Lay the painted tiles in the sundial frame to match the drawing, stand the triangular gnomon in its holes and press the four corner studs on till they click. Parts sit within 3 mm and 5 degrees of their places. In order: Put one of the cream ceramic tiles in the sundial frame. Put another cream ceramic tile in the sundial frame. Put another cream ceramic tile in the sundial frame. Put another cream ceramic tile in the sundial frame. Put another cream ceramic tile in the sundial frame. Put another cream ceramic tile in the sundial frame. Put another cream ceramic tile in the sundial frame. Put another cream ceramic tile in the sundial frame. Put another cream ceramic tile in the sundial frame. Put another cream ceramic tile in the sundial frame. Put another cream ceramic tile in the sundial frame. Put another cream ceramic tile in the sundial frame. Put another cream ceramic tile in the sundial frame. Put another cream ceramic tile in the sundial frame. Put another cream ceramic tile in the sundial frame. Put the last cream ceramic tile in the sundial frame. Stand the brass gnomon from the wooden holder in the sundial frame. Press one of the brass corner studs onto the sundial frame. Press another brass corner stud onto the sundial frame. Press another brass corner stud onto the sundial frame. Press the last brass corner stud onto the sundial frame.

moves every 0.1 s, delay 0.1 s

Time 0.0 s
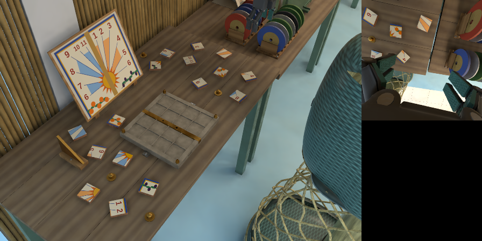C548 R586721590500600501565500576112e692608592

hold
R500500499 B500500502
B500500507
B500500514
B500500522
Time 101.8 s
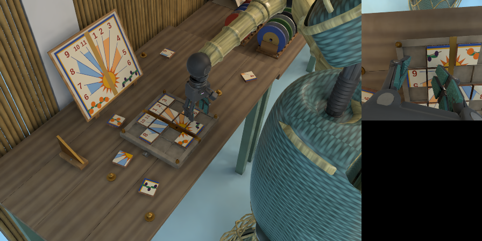C548 R517758497500600500415500448061e607673569

R505499548500539499506e532503503
R505500549501539499500e530501502
R505501548501539500503e528503501
R505501548501539500500e527503501
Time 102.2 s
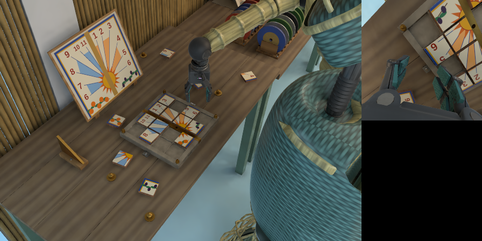C548 R519758519500600500400500504070e623674571

R504501548501538500500e522502500
R504503548501538500500e522502500
R504507546501537500500e518505500
R504511542501534500500e513507500
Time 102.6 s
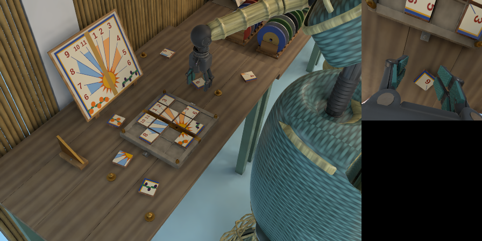C548 R521759540500600500420500560071e634676571

R504515532501526500500
R502517519500516500500
R500513508500507500500
R499506502501502500500
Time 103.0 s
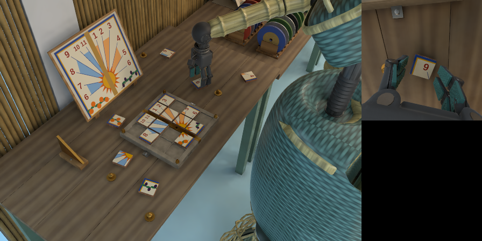C548 R522766553500600499444501583071e638679571

hold
R500499499
hold
hold
R499506499
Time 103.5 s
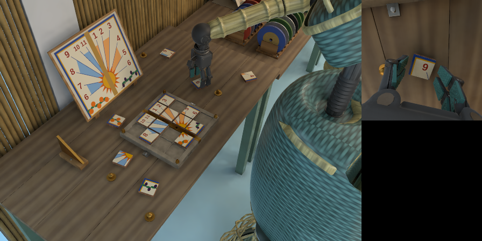C548 R522766553500600500445500583071e637679571

R499511498500501500490
R499509498
R500504499
hold
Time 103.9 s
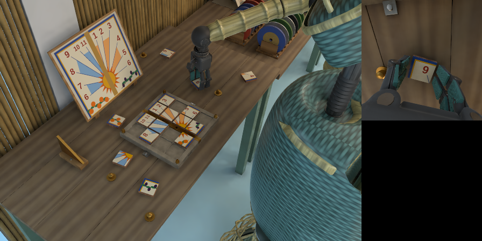C548 R522770553500600500446500584061e636680571

hold
R499500500500500500492
hold
hold
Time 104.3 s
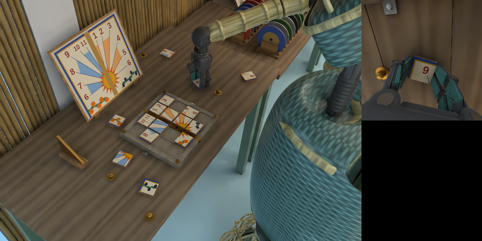C548 R522770553500600500446500584055e636680571

R500500499
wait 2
R500494499e502501500
R499487498500501500500e503499500
R494478493500503500500
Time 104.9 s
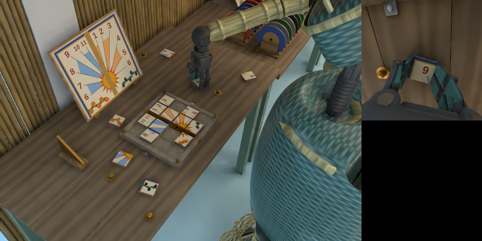C548 R522768552500600500446500584056e637680572

R487472486500506500500
R476475474500512500500e476489500
R467482464500517500500e461490499
R464491459500518500500e454493498
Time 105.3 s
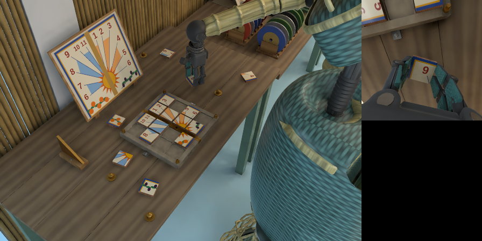C548 R514758544500600500458500591056e631676571

R462495458500519500500e450495496
R463498458500519500500e449496494
R463500458500519500500e450496492
R463500457500519500500e450497490
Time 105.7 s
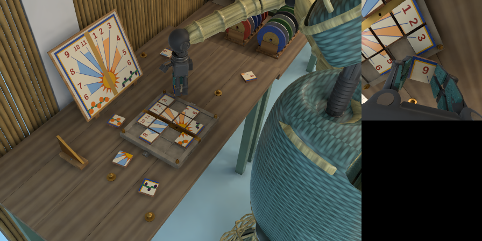C548 R498756526500600501486499599056e610673570

R463499458500519500500e451497488
R463499458500519501500e452497486
R463499458500519501500e451498483
R463500458500519500500e450499480
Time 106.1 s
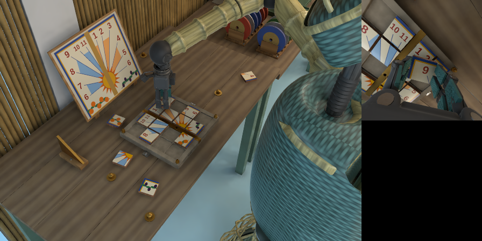C548 R482757507500600501515499599056e587672564

R463500458500520500500e451500478
R463501458500519501500e454501477
R465502460500518501500e457501476
R471506467500515501500e466504480
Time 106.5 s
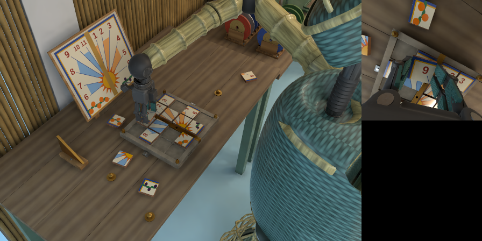C548 R466757488501600501543499590056e565671554

R478509475500511501500e474506484
R488511487499506501500
R497511496
R501506501500500501500
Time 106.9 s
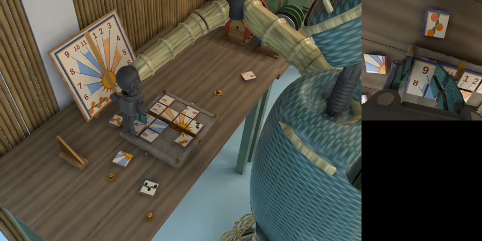C548 R457761479500600500556499583056e553674547

hold
hold
hold
R500503500
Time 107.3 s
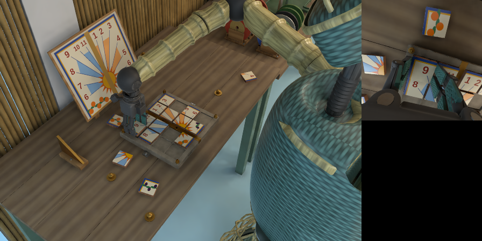C548 R458762479500600501556500583056e553674547

R500506500
R500505499
hold
hold
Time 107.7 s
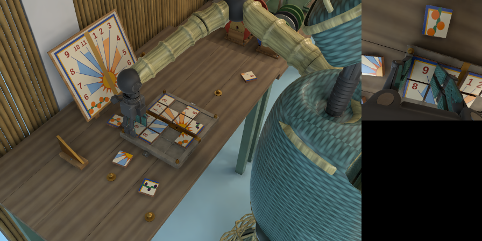C548 R458764479500600501556500583056e553675547

R500500500
R500500500500500500505
hold
hold
hold
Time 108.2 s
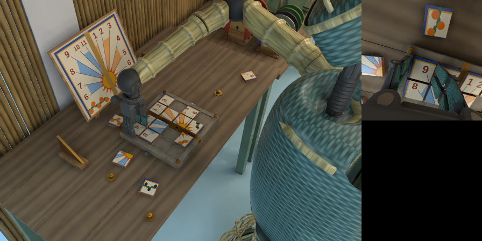C548 R458764479500600501556500583061e553675547

R500499500
R500494500
R499487501500500500510e501496500
R491481506500498500500e500495499
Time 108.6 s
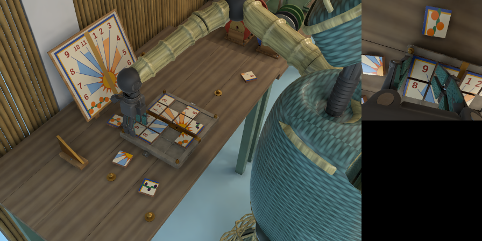C548 R458762480500600501556500583064e553674547

R481479513500496500500e496494496
R468485521500494500500e489499492
R459496527500492500500e484506489
R460513526500492500500e480515487
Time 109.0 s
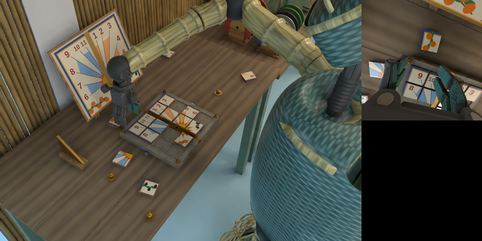C548 R447755486500600500550500587071e551673545

R468524522500494500500e483520489
R481527513501496501500e489518493
R492523505e495513497
R499513501
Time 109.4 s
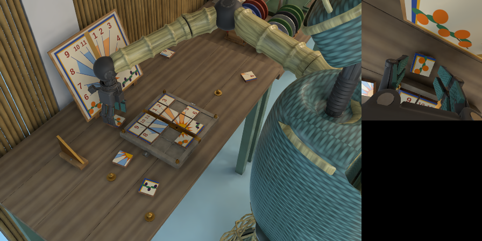C548 R435764494500600500542500591071e544680540

R500504500
hold
R500500499500500500500
R500501500
R500508500500501500500
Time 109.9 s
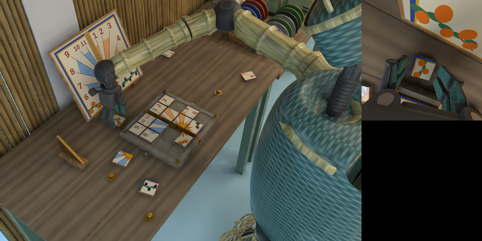C548 R435767495500600500542500591071e544682540

R500514500500502500490
R500512500
R500505500
hold
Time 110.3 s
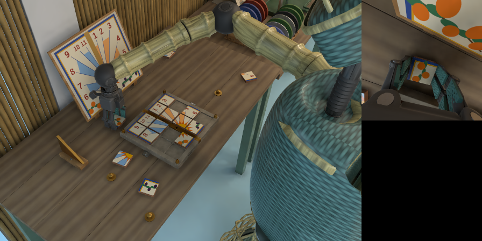C548 R435771495500600500544500590061e543683540

R501500500500500500492
hold
hold
hold
R500495500e501501501
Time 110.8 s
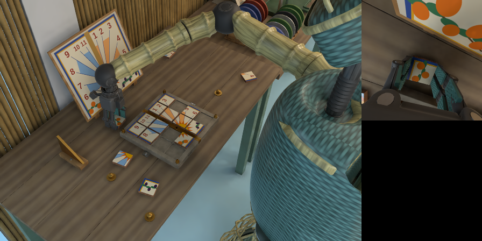C548 R435771495500600500544500590056e543683540

R501488499e501497501
R505479498500497500500e506489504
R512472495500492500500e510485507
R525474490500485500500e517483512
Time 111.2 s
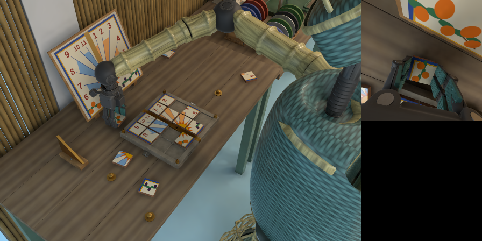C548 R436766494500600500542500591056e544682541

R538481485500478500500e523484516
R545489483500474500500e526490518
R547495481500472499500e525495517
R546500478499472499500e522496514
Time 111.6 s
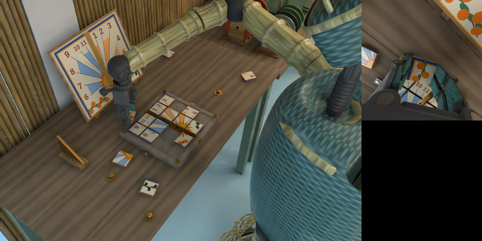C548 R451758489499600501513499599056e554675547

R545500475499472499500e518497511
R543500472500471499500e515498509
R541499470500471499500e509499505
R539500466500472499500e504498502
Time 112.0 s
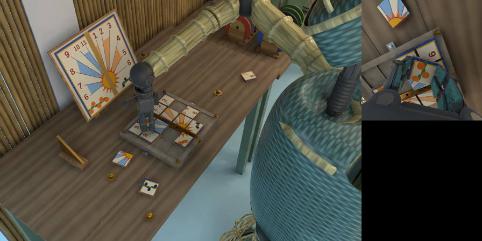C548 R471758478499600501470499596056e562673553

R536500464500472499500e500497500
R534501463499472499500e496498497
R532502464499474499500e494502497
R527506470500479499500e491504495
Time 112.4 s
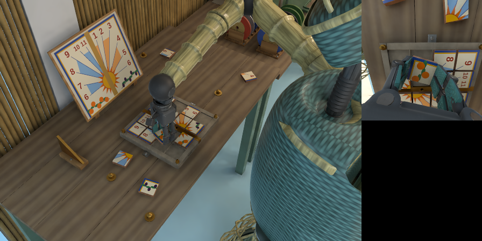C548 R487758463499600501433499574056e563672553

R520510478500484499500e492505496
R510512488499491499500
R503511496
R500507500
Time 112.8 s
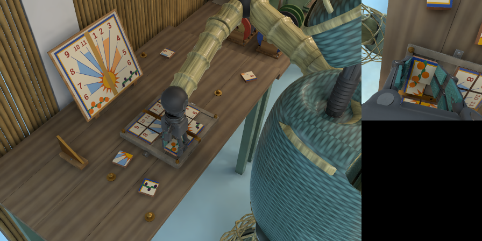C548 R496762454500600501417499556056e560674551

R500502500
hold
hold
R499502500
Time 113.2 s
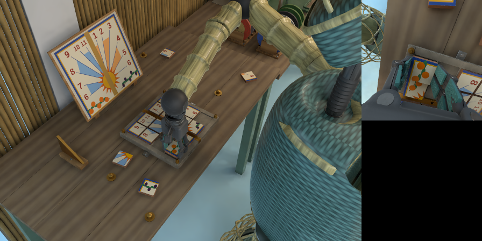C548 R496763454500600500417500556056e560675551

R499505500
R500506500
R500505500
R500503500
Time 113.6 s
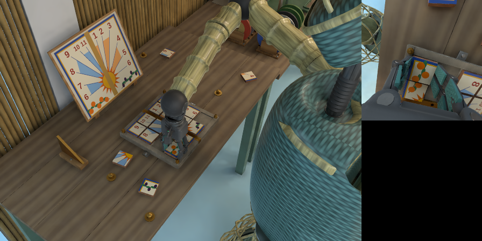C548 R496765454500600500417500556056e559676551

hold
hold
R500500499500500500505
hold
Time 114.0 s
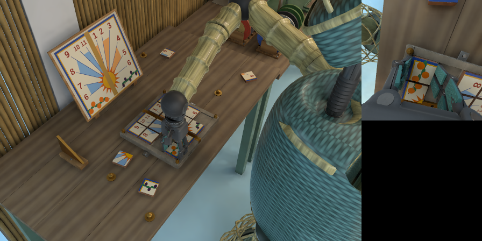C548 R496766454500600500417500556056e559676551

hold
hold
R500499500e501502501
R500494500e501499500
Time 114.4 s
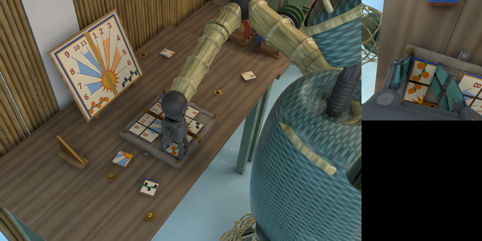C548 R496766454500600500417500556061e559676551

R499487499e502494501
R496479494500499500500e498489498
R492475487501497500503e489487491
R485481475501495500500e476489482
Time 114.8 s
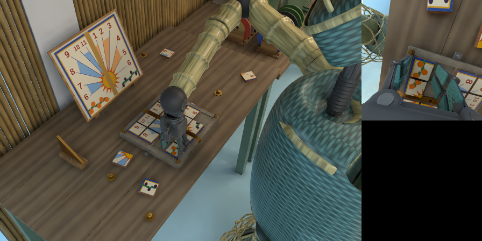C548 R495759452500600500416500555061e559674551

R477488464500492500504e466494475
R474495458500490500500e460500469
R473499457500490500504e460504467
R474502457500490500500e462505466
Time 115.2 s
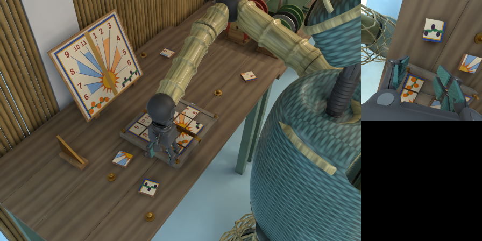C548 R485755436500600501410500544070e545671540

R475506459500491500500e465506466
R479515466499493501500e471512470
R485524475499495501500e479516478
R492525486500497501500e487515487
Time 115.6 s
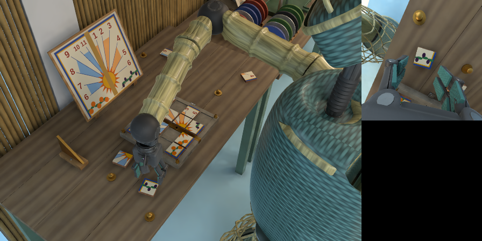C548 R475759420501600501405500533071e530674526

R497520495e495511496
R500511499
hold
hold
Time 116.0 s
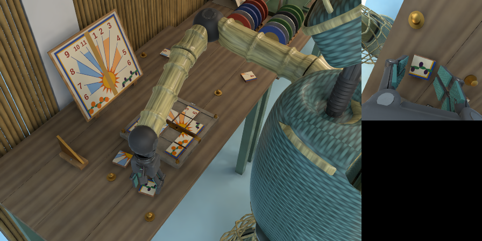C548 R474767417500600501405500531071e526679521

hold
R500506501500501500500
R500512501500502500490
R500510501
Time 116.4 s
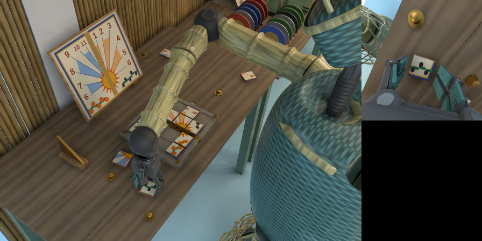C548 R474768418500600501405500532071e526680521

R500504500500501500500
R500501500
hold
R500500500500500500492
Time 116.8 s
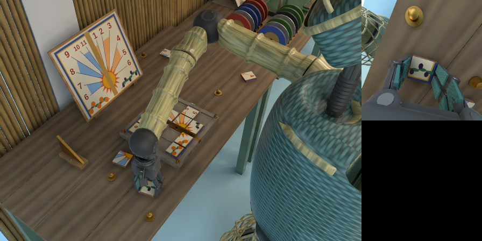C548 R474770418500600501406500533061e526681521

hold
hold
hold
R500494500e502501503
R501487501
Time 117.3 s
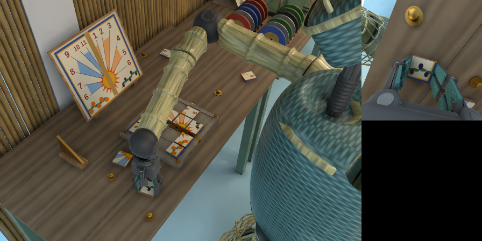C548 R474770418500600501406500533056e526681521

R504478506500504500500
R508472512500509500500e513483514
R516474525500517500500e524484526
R524481537500525500500e532485532
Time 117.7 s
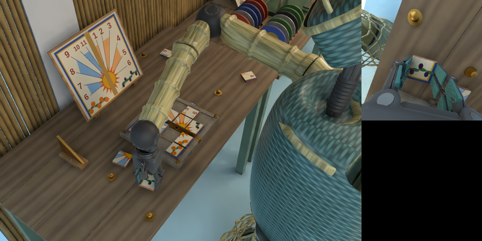C548 R476762420500600501408499539056e529676525

R528488543500529499500e539489538
R530493545500531499500e542491537
R530498545500531499500e544492535
R530500545500531499500e546495534
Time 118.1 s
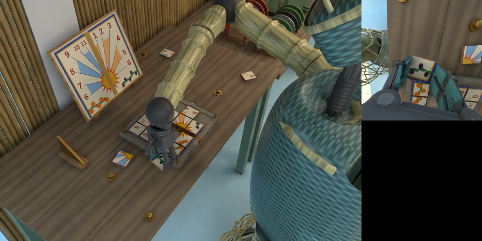C548 R487756438500600500432499573056e545671540

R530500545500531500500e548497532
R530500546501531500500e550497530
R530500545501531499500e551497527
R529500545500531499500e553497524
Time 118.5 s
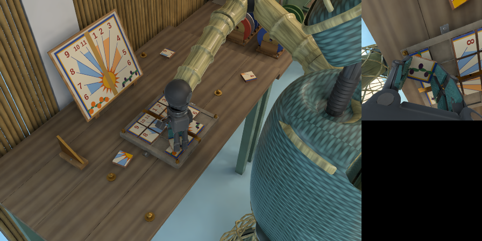C548 R500756458499600500473499596056e567669555

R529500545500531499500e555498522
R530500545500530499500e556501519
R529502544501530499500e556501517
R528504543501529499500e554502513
